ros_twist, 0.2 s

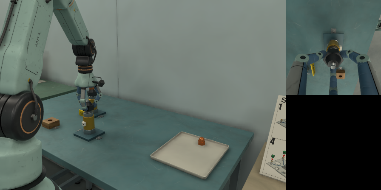R 397 150 990, 0 1 -100, -83 56 0, 40, tips 0 -28 146, 24 14 146, -24 14 146. Base. Camera -324 -554 1349, 82 48 -30, 51 -86 1

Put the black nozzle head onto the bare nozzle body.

twist: {linear: {x: 0.000, y: 0.000, z: -0.022}, angular: {x: 0.00, y: 0.00, z: 0.00}}
gripper: {position: 0.025}
thumb: {thumb_x: 0.000, thumb_y: 0.000, thumb_z: 0.000}
index: {index_x: 0.000, index_y: 0.000, index_z: 0.000}
middle: {middle_x: 0.000, middle_y: 0.000, middle_z: 0.000}
cmd_vel: {linear: {x: 0.000, y: 0.000}, angular: {z: 0.00}}
